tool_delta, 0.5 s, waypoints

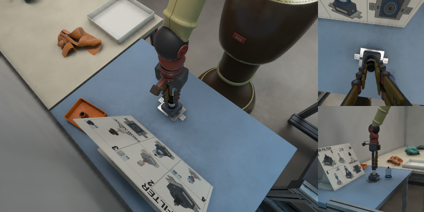R 9 607 318, 0 100 -1, -84 1 55, 20. Base. Camera 717, -6 90 42, 100 6 0

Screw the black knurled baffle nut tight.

R499501499500499435510 B501500500
